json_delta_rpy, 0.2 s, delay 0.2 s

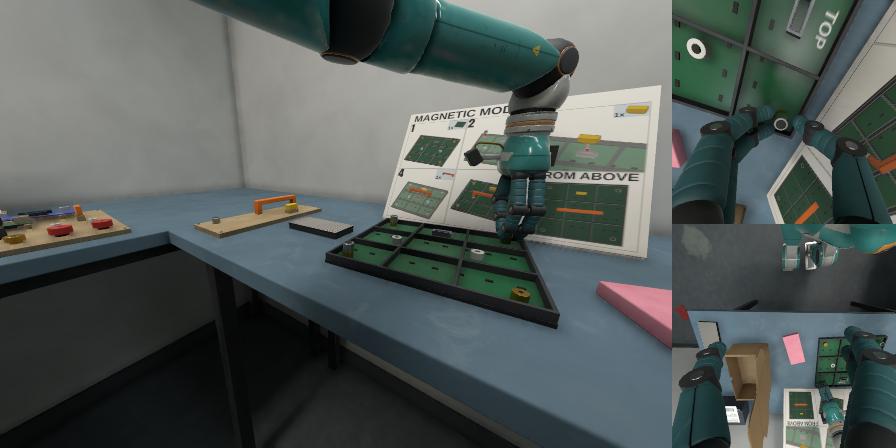R 290 -150 1085, 0 0 -100, 0 100 0, 126, tips 0 -75 146, 12 74 147, -12 74 147. L 643 2 833, 1 0 -100, 95 31 1, 20, tips 0 19 146, 12 -18 147, -12 -18 147. Base. Head 33 16. Camera 172 50 942, 81 52 -27, 54 -84 0

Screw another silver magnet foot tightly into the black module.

{"left": {"position": {"x": -0.5, "y": -0.3, "z": -0.2}, "rotation": {"roll": -0.4, "pitch": -0.2, "yaw": 24.7}}}
